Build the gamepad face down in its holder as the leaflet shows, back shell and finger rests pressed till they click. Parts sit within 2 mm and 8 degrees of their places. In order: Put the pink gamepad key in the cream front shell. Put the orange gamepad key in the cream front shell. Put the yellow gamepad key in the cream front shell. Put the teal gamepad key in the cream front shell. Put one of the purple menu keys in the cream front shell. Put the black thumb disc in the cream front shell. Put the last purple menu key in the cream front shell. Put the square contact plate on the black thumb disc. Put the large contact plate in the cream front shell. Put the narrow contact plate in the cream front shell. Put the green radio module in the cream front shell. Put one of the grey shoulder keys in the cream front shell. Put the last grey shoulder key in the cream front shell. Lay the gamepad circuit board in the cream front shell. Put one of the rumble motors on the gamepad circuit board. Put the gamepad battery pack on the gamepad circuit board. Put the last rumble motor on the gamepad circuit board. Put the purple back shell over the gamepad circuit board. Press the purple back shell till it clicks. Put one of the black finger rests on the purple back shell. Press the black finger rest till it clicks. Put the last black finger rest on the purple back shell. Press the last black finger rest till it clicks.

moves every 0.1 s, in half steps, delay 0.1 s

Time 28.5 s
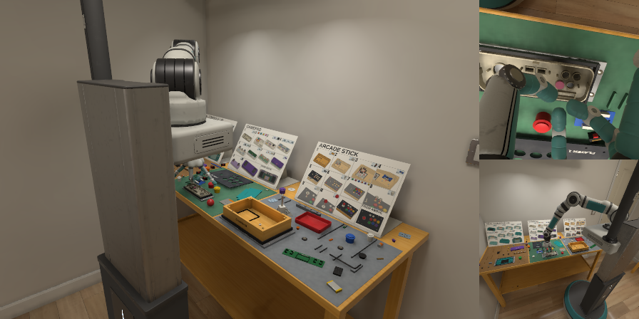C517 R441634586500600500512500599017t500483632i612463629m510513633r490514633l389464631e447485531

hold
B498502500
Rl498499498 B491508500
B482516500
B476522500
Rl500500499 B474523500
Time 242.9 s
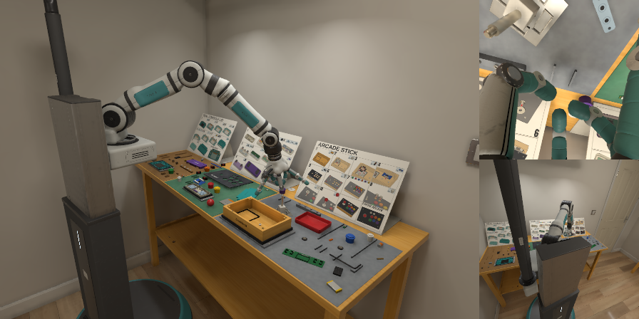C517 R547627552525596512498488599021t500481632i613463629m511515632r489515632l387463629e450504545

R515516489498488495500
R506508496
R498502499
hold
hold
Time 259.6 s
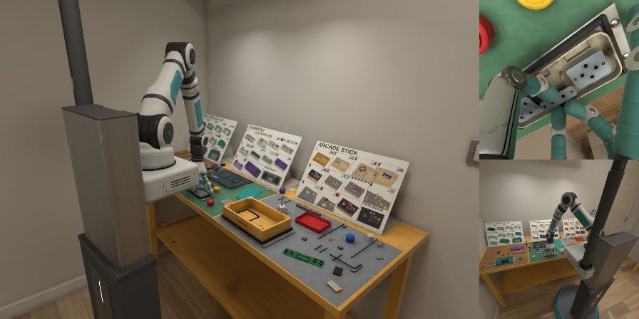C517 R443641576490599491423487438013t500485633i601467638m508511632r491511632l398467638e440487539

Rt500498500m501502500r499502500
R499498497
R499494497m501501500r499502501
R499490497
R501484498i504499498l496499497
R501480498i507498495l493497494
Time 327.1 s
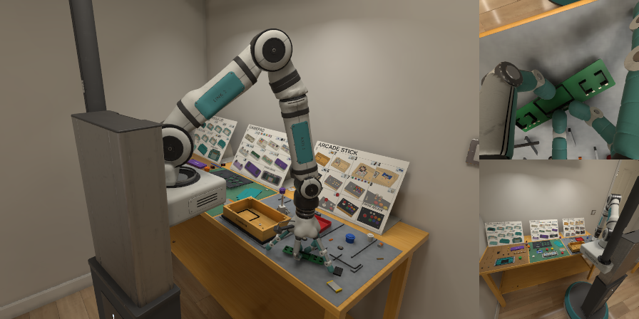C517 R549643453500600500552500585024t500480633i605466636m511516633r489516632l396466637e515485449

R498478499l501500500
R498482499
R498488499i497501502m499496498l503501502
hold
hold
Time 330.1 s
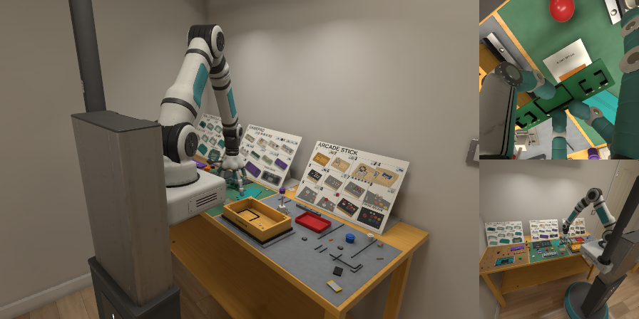C517 R487624550499600497573503568024t500479634i597469641m511516633r489516633l403468641e470477495

R415514567502506501500
R414514564499506502500
R411514559499506502500
R410516557502506501500
R414516552502504501500
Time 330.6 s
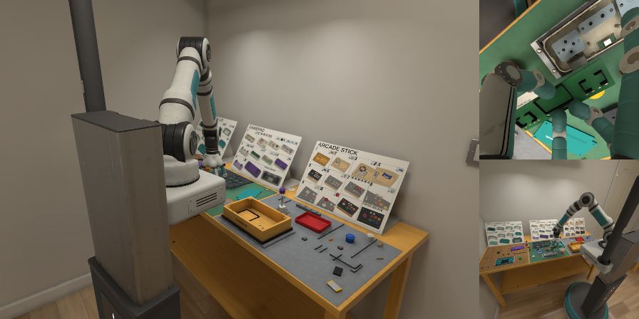C517 R463629568499600497577503564024t500479634i597469641m511516633r489516633l403468641e458485507

R422516544502504501500
R435514534
R447514524
R469516513499502502500
R487518506
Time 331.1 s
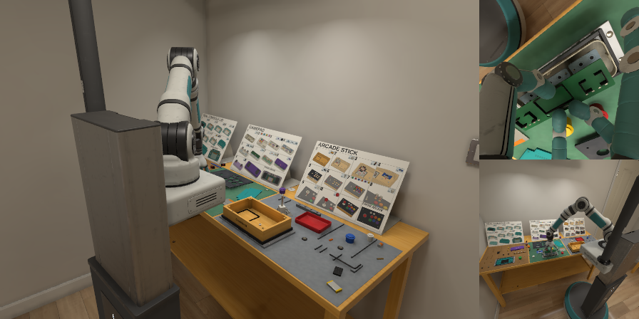C517 R444634579499600497579503562024t500479634i597469641m511516633r489516633l403468641e448492514

R498514499502500501500
hold
hold
hold
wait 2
R502496494
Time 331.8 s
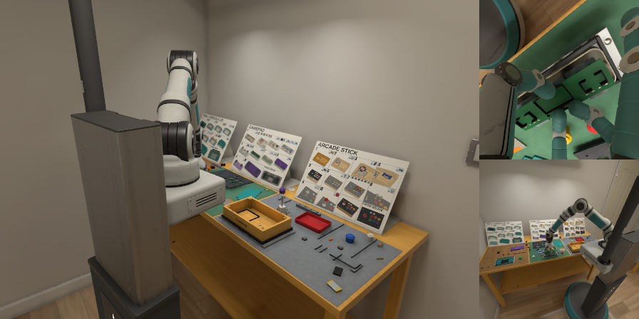C517 R444636579498600497579503561024t500479634i597469641m511516633r489516633l403468641e447495515

hold
hold
hold
R501506498
R501512498
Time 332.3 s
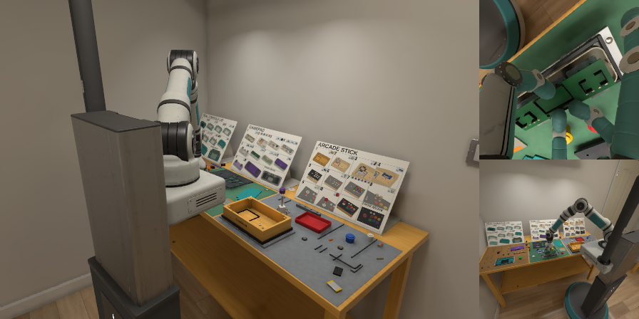C517 R444636579498600497579503561024t500479634i597469641m511516633r489516633l403468641e447494515

R501512498501500498500
R501508498
R501504498
R501502498
R501502496
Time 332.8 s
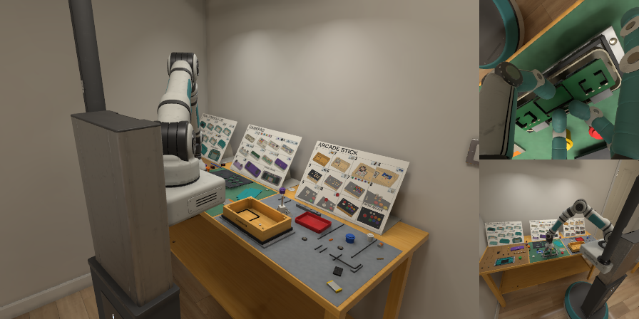C517 R444639579499600497579502561024t500479634i597469641m511516633r489516633l403468641e447497517

R500502496
hold
R499500497
R501500498
R501500498
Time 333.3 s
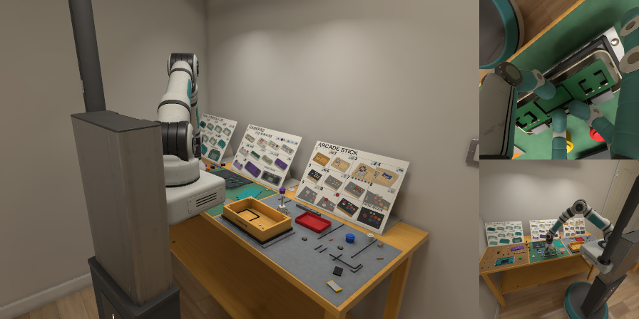C517 R444640579499600497579502561024t500479634i597469641m511516633r489516633l403468641e447497517

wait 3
Rt500503498m501498499r500498499
Rt500501500m500499500r500499500
Rt500499500m500501500r500501500
Rm501501500r499501500
Rt500498500m501502500r499502500
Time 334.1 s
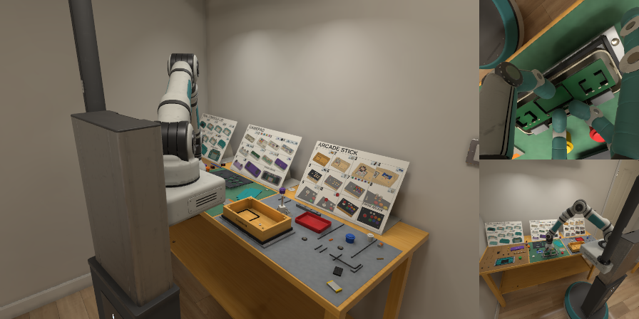C517 R444640579499600497579502561024t500479634i597469641m511516633r489516633l403468641e447497517

Rt500498500i507498495m502503500r498502500l493498495
Rt500499499i511496492m502502499l489497492
Ri512496491r499501499l488496491
Ri509497493l491497493
R499494497i505498495l494498495
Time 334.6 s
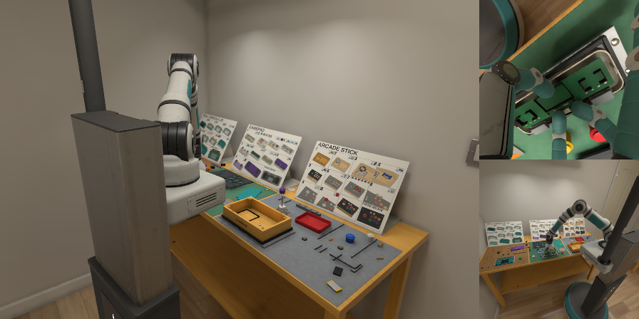C517 R444640579499600497579502561029t500477633i608465633m513519633r487518633l392465633e447497517

R499486497i503499497
R501480498
R501478498
R501476496l499500499
R500474496i501500499
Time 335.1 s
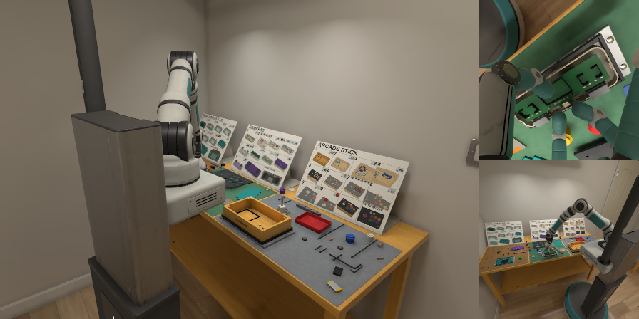C517 R444636579499600498579502561029t500477633i612464630m514519633r487518632l388464630e447495516

R499474497
R501482498
R501492498
hold
hold
hold
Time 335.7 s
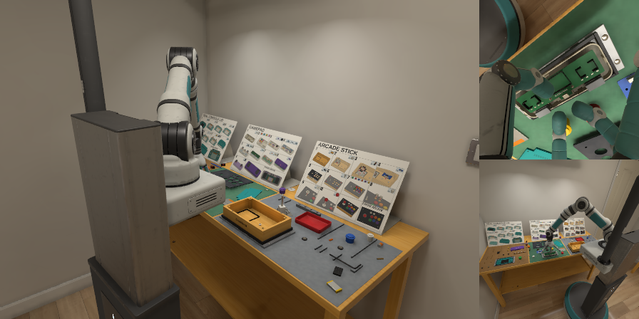C517 R444632579499600497579502561029t500477633i613464629m514519633r487518632l387464629e447492514

R511488489t500498500m501501500r499501500
R525478480
R547472469
R565476457r499501500
R581478449
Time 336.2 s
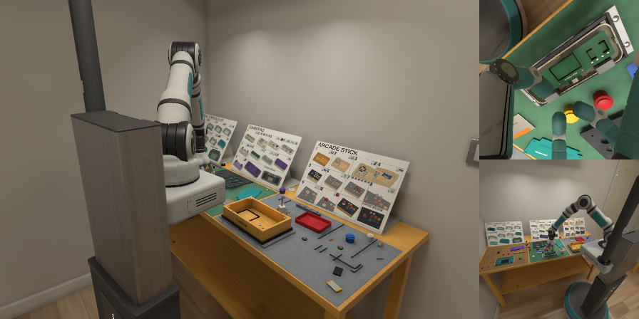C517 R452628574499600498579502561032t500475633i613464629m514520633r486519632l387464629e450488510

R590482443
R592484442
R591486440
R591488440
R593488440501500498500
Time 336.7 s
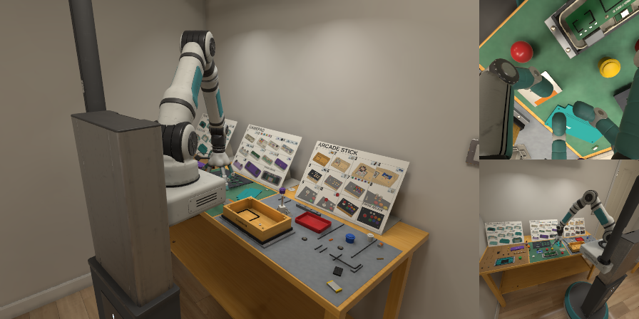C517 R476624559499600498579502562033t500475633i613464629m514520633r486520632l387464629e462480502

R592490442
R593492440
R593492440
R593494440
R591496440
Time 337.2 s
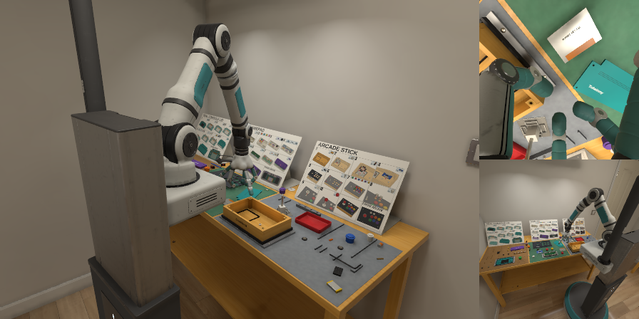C517 R502622544499600498579502562033t500475633i613464629m515520633r486520632l387464629e474476493

R591494440
R593494440501500498500
R592496442
R592498442
R593498440
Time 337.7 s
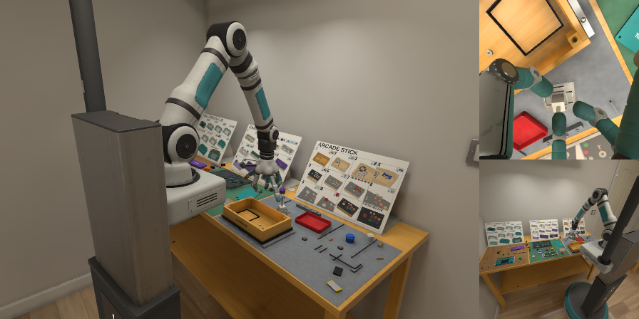C517 R525622529499600499579501562033t500475633i613464629m515520633r486520632l387464629e486476485

R593498440
R593500440
R593500440501500498500
R593500440
R592502442
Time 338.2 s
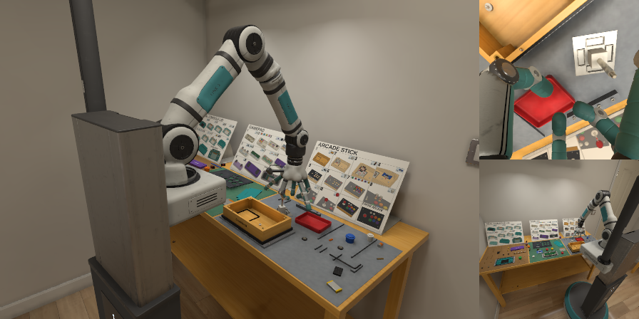C517 R553622512499600499579501562033t500475633i613464629m515520633r486520632l387464629e499480477

R590504442
R590504442
R593504440
R592506442
R590506442501498498500
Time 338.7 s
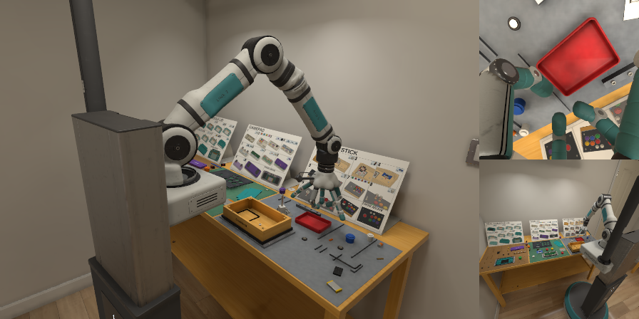C517 R579623496499600499579501562033t500475633i613464629m515520633r486520632l387464629e511487469

R590508442
R590510442
R590514443
R590516443
R584520446
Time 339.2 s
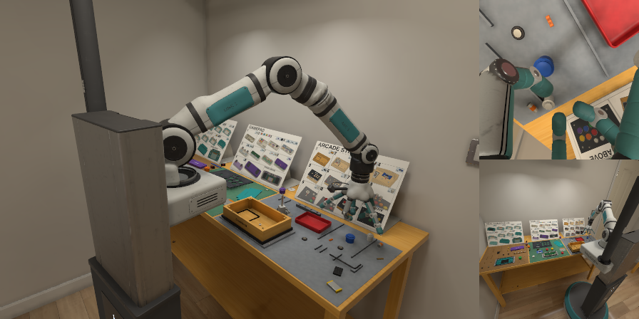C517 R602626482499600500578500563033t500475633i613464629m515520633r486520632l387464629e524501462

R578524450
R564528459
R547530469
R529528481
R515524491
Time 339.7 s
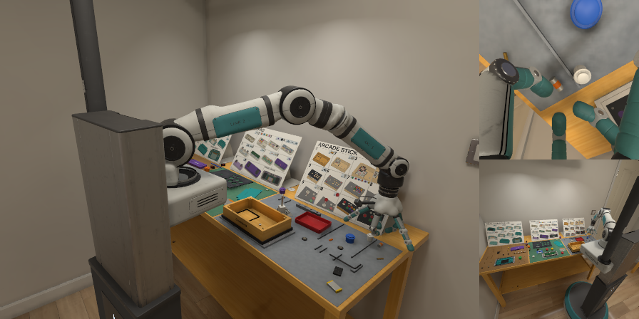C517 R622635469499600500578501562033t500475633i613464629m515520633r486520632l387464629e534520456

R503512497
R498502499
hold
hold
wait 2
R495498502
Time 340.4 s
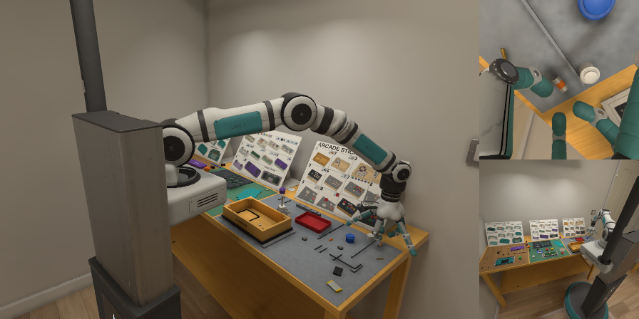C517 R624637469500600500578500562033t500475633i613464629m515520633r486520632l387464629e535525455

hold
R496496500
hold
hold
R498510499
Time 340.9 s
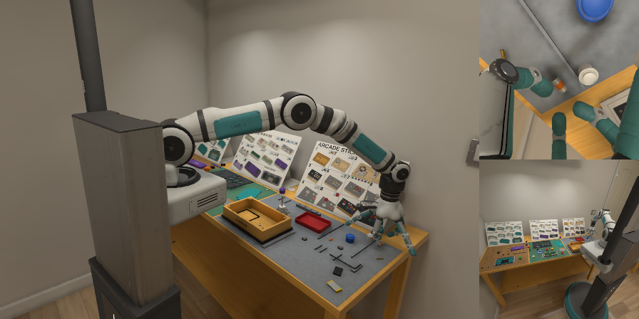C517 R623637469500600500578500562033t500475633i613464629m515520633r486520632l387464629e535524455

R497522501
R497528501
R498526499
R498522499
R496520499
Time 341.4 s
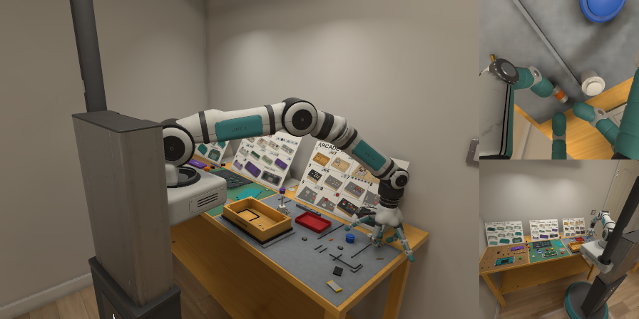C517 R623644469500600500578500562033t500475633i613464629m515520633r486520632l387464629e536529456

R498514499
R498508499
R496504500
hold
R497500501500498500500
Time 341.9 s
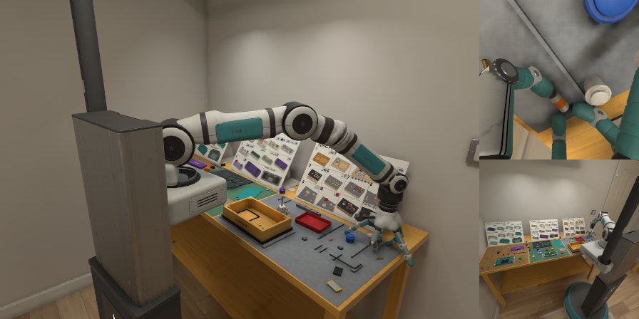C517 R623647469500600500578500562033t500475633i613464629m514520632r486520632l387464629e536532456

Rt500502500m500499500r501499500
Rt500505500m498496501r503496500
Rt500505500
Rt500505500r503496500
Rt500505500m498495500r503496500
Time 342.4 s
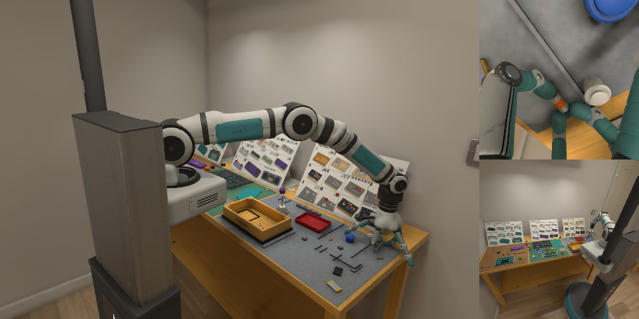C517 R623647469500600500578500563026t500479633i613464629m512518633r487517633l387464629e536532456

R496498499500500500500t500499500m498495500r503496500
Rt500501499i500500501m500498499r501499499
Rt500503497i497501503m499498497r501498497l505501504
Ri495501505r501499498l506502505
R496494500t500503498i494502505l506502505
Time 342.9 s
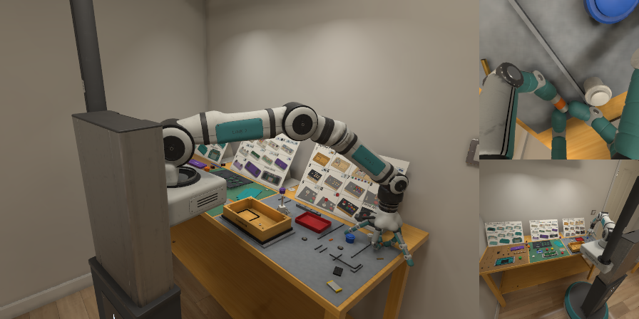C517 R623647469500600500578500563022t500481632i612464630m511516632r489515632l389464631e536532456

R497490501t500501499i494502505m500499499r501499499l506502505
R498484499
R498480499i495501503l505501504
R498476499t500502499i496501503
R498474499
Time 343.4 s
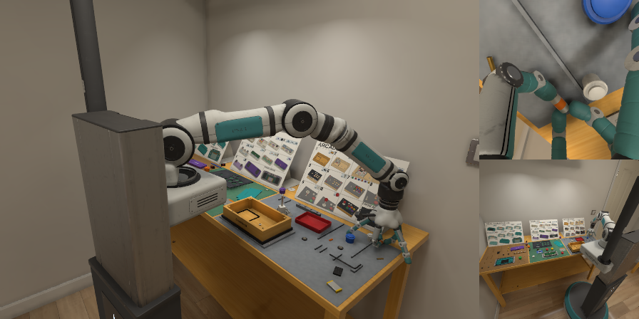C517 R623644469500600500578500563022t500481632i603466637m511516632r489515632l397466637e536530456

R498476499
R497480501
R497486501
hold
hold
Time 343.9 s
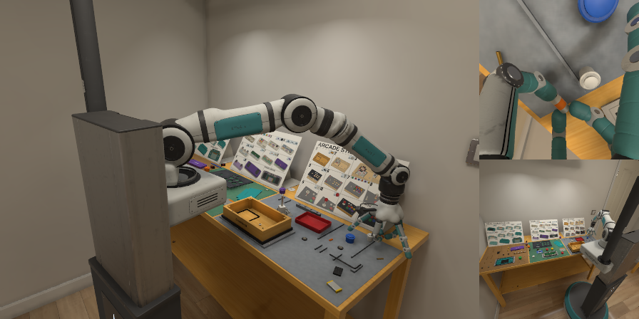C517 R623640469500600500578500563022t500481632i602467638m512516632r489515632l398467638e535526455

R487488506500498500500
R471476514500496500500
R449470529500494500500
R430470541500490500500
R416470548500484500500
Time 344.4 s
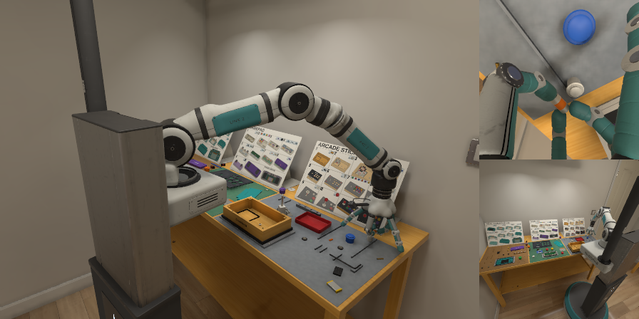C517 R615635473500600500575500566022t500481632i602467638m512516632r489515632l398467638e533518457

R406470551500482500500
R403474554500480500500
R402476555499478502500
R402478555499478502500
R404480556502476501500
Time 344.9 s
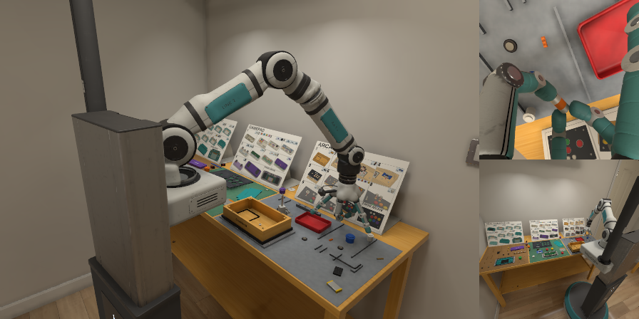C517 R590629488500600500562500579022t500481632i602467638m512516632r489515632l398467638e521497464

R405480554502474501500
R403482554499472502500i499500500m498499499
R402484556499472502500i498501501r502499499l501501500
R404484556501472503500
R405484554502470501500i501500500
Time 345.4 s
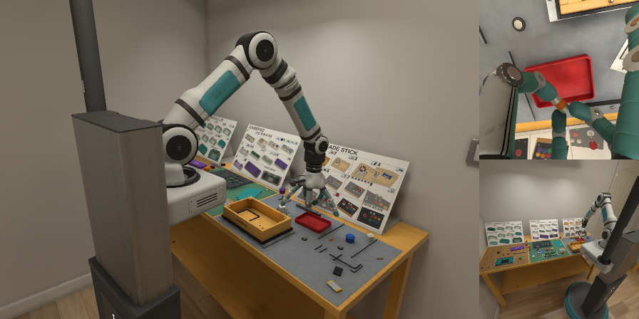C517 R564624504500600500540500592022t500482632i600467639m511517632r489515632l399467639e507484472

R403486554500470500500i501500500r501499499
R403488554500468500500
R403488554501468503500
R405488554501470503500i501500499l499500500
R405490554500470500500
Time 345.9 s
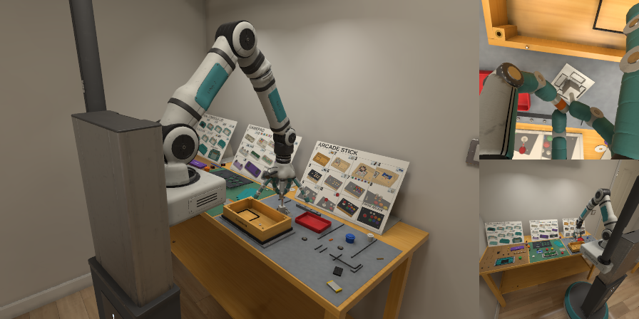C517 R537621519500600500511500599022t500482632i601467639m511517632r489515632l400468638e493477478

R403492554500468500500
R403494554501468503500i499500500
R405494554501470503500
R405494554502472501500l501500500
R404496552502472501500t500502499i499500501m498498499r502499499l502500501
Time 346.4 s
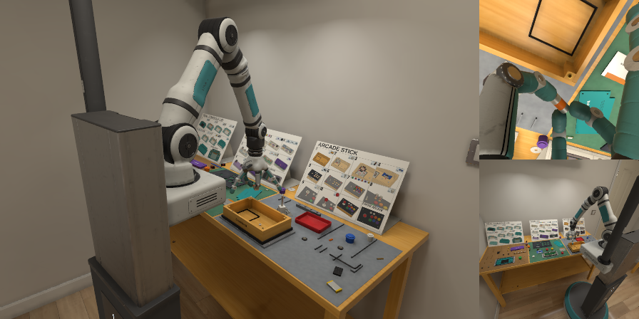C517 R511619535501600500482501598022t500482632i601467638m511517632r489515632l399467638e480473485

R404498552501472503500i498501502l502500501
R405502554501472503500l502500501
R405504554500474500500i497501502l502501501
R406506553500476500500
R406510553501478503500t500501499i500499500r501499499l499500500
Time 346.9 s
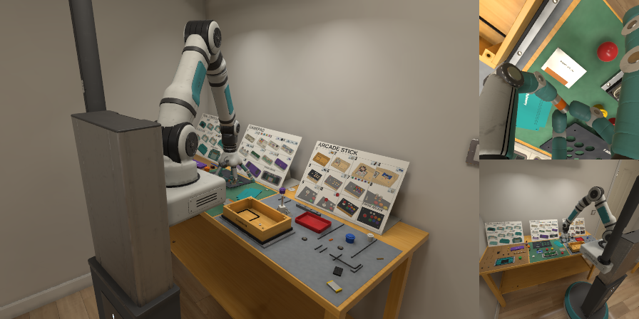C517 R487620549501600499460501592022t500482632i599468640m511517632r489515632l401468640e467474493

R406516553501480503500i502499499
R408522551502480501500
R413530549502482501500t500502499i500500499r502499499
R423540542501486503500l501500501
R442548531501492503500i499501500l502500501
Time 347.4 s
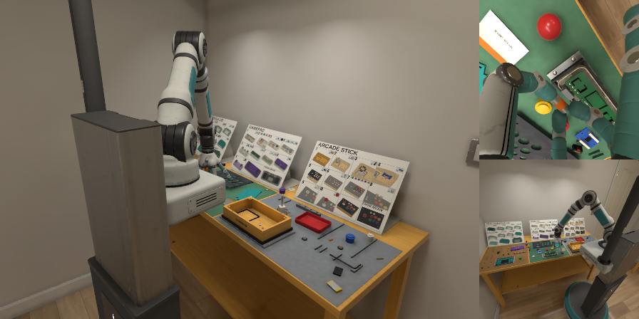C517 R459627565501600500442501581022t500482632i599468640m511516632r489515632l400468640e456481503

R465552518502496501500i499501501l501500500
R484544507
R496532499r501499499
R501514496t500501499i501499499l499500499
R501502498i502499499l498500499
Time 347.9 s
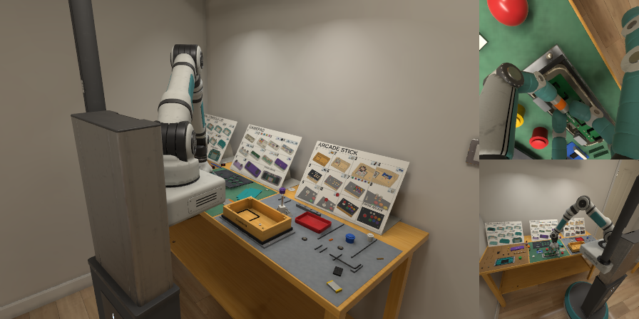C517 R453639569500600500439500579022t500482632i598469641m511517632r489515632l402468640e451490512

Ri503499498
Rl498499499
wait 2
R502498494
R503498493
hold
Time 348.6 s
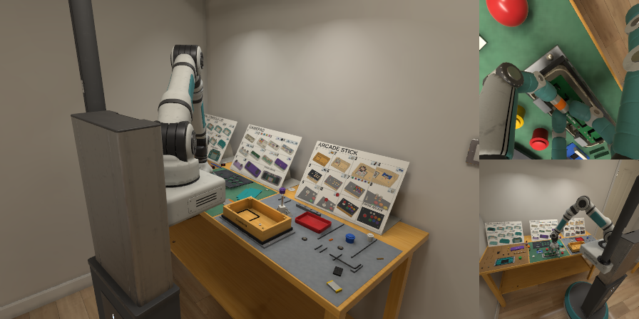C517 R453639568500600500439500580022t500481632i601467639m511516632r489515632l399467638e452491512

hold
R501498498
hold
R501500498
R501506498
R499508497
R499504497
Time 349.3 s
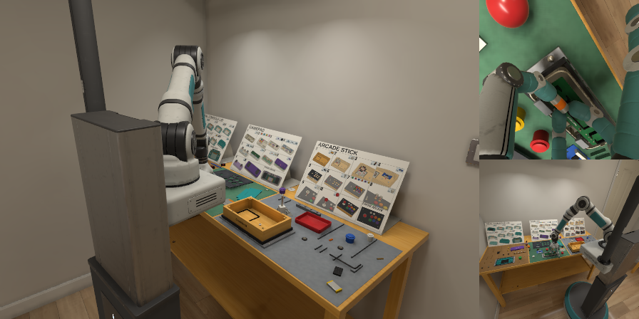C517 R453640568500600500439500580022t500481632i601467639m511516632r489515632l399467638e452491513

R501500498
R501500496
hold
hold
hold
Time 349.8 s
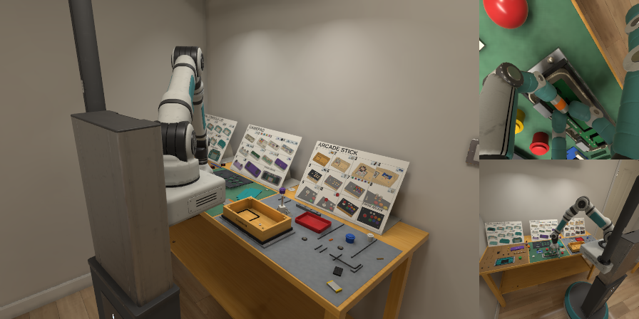C517 R453641568500600500439500580022t500481632i601467639m511516632r489515632l399467638e452492513

hold
hold
hold
hold
hold
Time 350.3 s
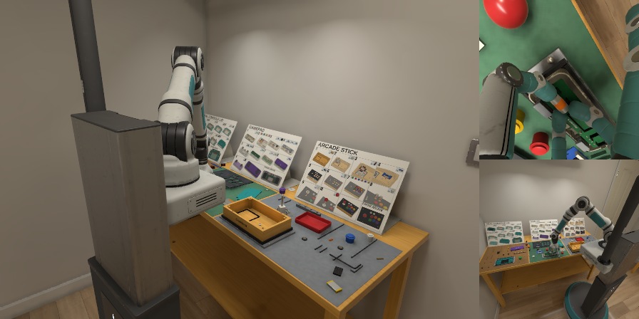C517 R453641568500600500439500580022t500481632i601467639m511516632r489515632l399467638e452492513

Rt500501500m499499500
Rt500501500m500499500r501500500
Rt500499500m500501500r500501500
Rm501501500r499501500
Rt500498500r499501500
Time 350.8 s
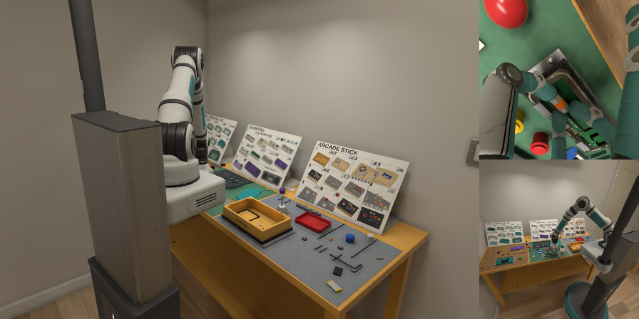C517 R453641568500600500439500580022t500481632i601467639m511516632r489516632l399467638e452492513

Rt500498500m501502500r499502500
Rt500496500m503504500r497504500
Rm503505500r497505500
Rt500497500i503499498m502503500r498503500l497499498
Ri507498495l493498495
